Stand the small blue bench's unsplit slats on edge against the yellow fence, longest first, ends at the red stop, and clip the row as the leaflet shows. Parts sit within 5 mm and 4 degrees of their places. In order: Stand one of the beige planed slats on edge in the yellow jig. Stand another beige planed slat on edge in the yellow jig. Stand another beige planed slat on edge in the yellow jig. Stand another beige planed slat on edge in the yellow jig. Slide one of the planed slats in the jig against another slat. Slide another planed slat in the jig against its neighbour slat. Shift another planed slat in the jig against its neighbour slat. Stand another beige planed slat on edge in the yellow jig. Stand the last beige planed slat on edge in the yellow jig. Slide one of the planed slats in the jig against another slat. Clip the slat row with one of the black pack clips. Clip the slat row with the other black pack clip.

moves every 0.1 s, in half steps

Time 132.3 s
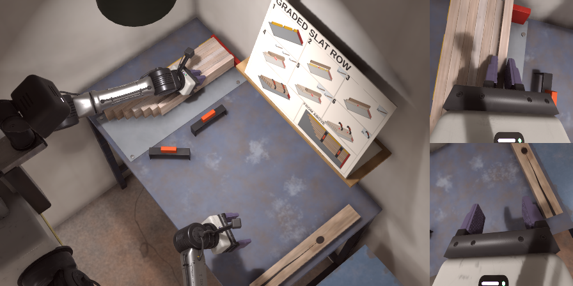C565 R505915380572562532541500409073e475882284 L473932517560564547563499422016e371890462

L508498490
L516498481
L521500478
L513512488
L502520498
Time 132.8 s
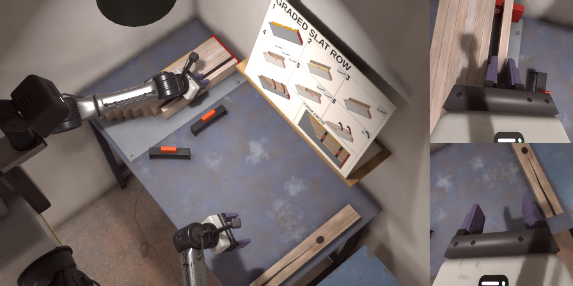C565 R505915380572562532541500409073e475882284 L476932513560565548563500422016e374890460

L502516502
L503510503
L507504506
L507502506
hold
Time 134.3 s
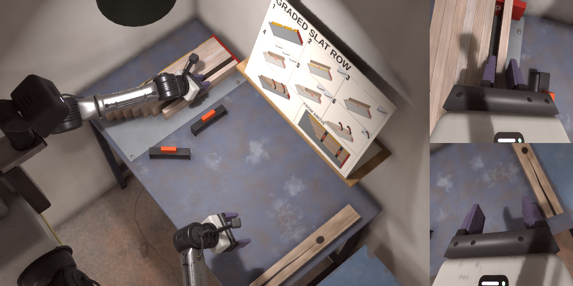C565 R505915380572562532541500409073e475882284 L476934513560565548563500422023e374890460

L500472498495492503500
L505478495491486504500
L506488491486480507500e528498486
L507498487484476509500
L505500487481474510500
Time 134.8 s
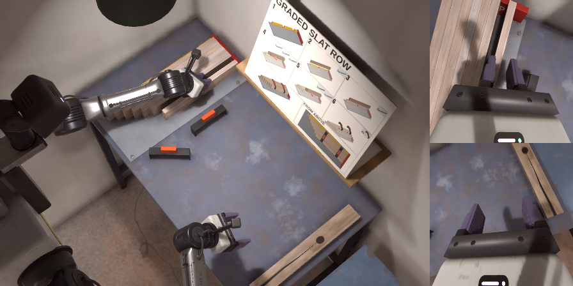C565 R505915380572562532541500409073e475882284 L477930512549572549574496432023e379889458

L506500489481474510500
L507500487481474510500
L507500485481472512500
L507500485481472512500
L507498485481472510500
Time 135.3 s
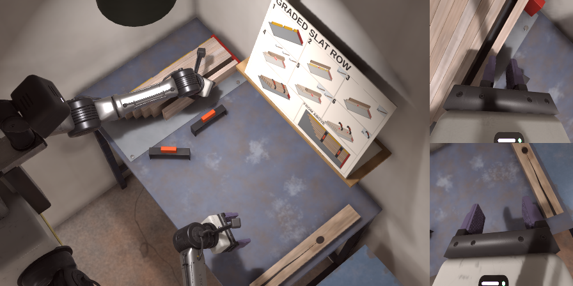C565 R505915380572562532541500409073e475882284 L479930508529585545589494454023e391883455

L505500485481472510500
L505500485481472510500
L507500485481474510500
L507498485481474510500
L507498487481474510500
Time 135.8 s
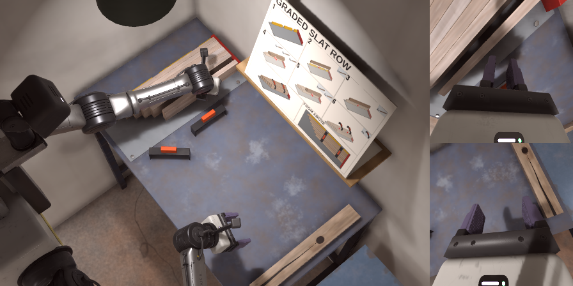C565 R505915380572562532541500409073e475882284 L480930504510594534598497479023e404871453

L504498489486482507500
L504498493491490504500
L499502496495494503500
L500498498
hold
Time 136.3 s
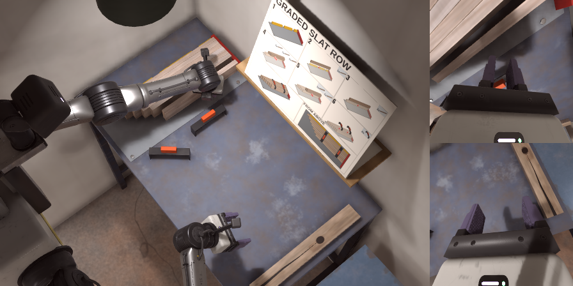C565 R505915381572561532541500409073e475882284 L481930502503596527599500490023e413857451

L498500500
hold
hold
hold
R499500504 L497500503 B500500498
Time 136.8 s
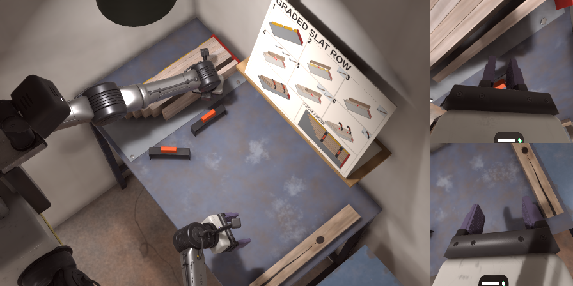C565 R505915381572562532541500409073e475882284 L481930502503596527599500490023e413858452

R497500512500498500500 L490500510500498500500 B500500495
R496500518500496500500 L481500514500496500500 B500500492
R495500523500496500500 L473500521500494500500 B500500488
R494500529500494500500 L466502523500494500500 B500500485
R495500534500492500500 L463500527500494500500 B500500482
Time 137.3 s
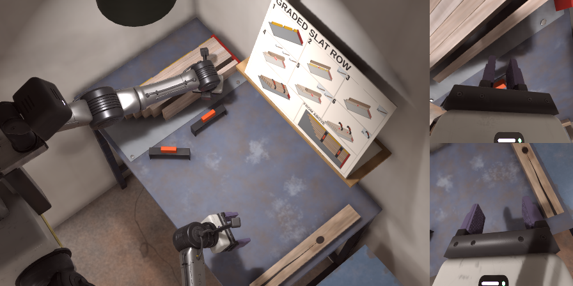C565 R505915381572562532541500409073e473884284 L481930502503596527599500490023e408868453

R492500537500492500500 L459502530500492500500 B500500481
R491500541500492500500 L456500533500492500500 B500500479
R491500543500492500500 L454500535500492500500 B500500478
R491500543500490500500 L454500535500490500500 B500500478
R491500541500490500500 L454502533500490500500 B500500479
